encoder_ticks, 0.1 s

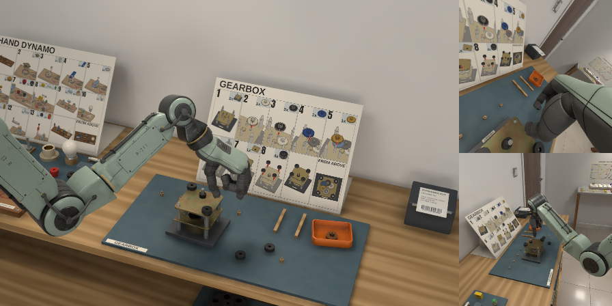R joints 36 22 97 -25 -90 37, 532 -416 994, -1 -1 -100, 18 -98 1, 22, tips 20 28 148, 20 85 150, 8 52 90, -13 48 79. Torso joints 735. Camera -777 -712 1944, 83 19 -53, 25 -97 4
2454,2303,3150,1759,1019,2468,22,20,28,148,20,85,150,8,52,90,-13,48,79,735

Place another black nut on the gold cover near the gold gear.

2537,2290,3119,1881,1136,2296,22,20,28,148,20,85,150,8,52,89,-13,49,79,735
